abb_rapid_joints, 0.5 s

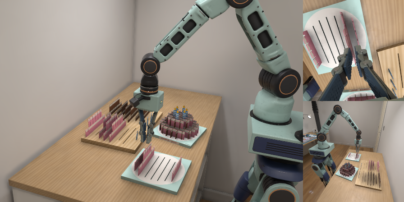R joints -30 32 -11 109 9 40 -71, 464 167 127, 0 -1 -100, 100 -8 0, 10. Torso joints 432. Base. Camera 206 1111 669, 23 -90 -37, -96 -28 6
MoveAbsJ [-30.0,31.9,-10.8,109.1,8.5,39.9,-71.3], vmax, fine, tool0;
g_MoveTo 10.0;
Set_torso [432.1];
Set_base [0.0,0.0,0.0];

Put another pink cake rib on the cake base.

MoveAbsJ [-17.4,37.1,-10.4,95.8,7.9,47.8,-83.0], vmax, fine, tool0;
Set_base [0.1,-0.2,0.0];
